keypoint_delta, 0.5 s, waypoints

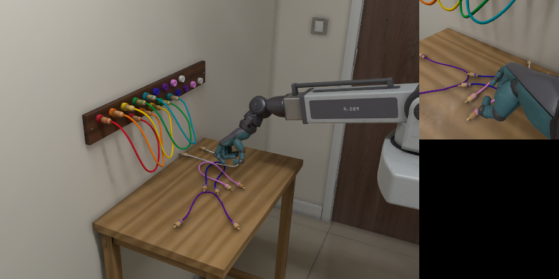R 77 713 1345, 1 88 -47, -92 20 35, 12, tips 17 26 104, 18 70 105, 6 36 86, -9 31 78, -18 32 70. Base. Camera 784, 0 42 91, 100 -1 0

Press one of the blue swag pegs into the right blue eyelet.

R468546525515501509521499497t499500500i501499499m500500500r500500499l500500500 B500500500
